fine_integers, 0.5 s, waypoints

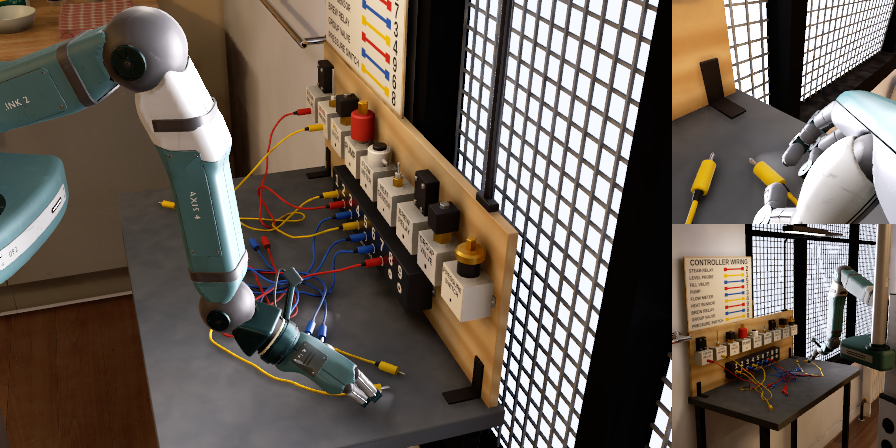R 629 3 11, 46 45 -76, 73 -68 3, 10, tips 18 29 107, 17 65 108, 7 44 74. Base. Camera 722 -908 808, -12 86 -50, 99 14 0
62919,262,1134,-25066,-11089,-9349,1022,1766,2910,10663,1747,6512,10766,655,4352,7386,0,0,0

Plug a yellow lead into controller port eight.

63866,652,-421,-24761,-10611,-10142,1027,1691,2946,10629,1708,6491,10746,654,4361,7340,2,0,1
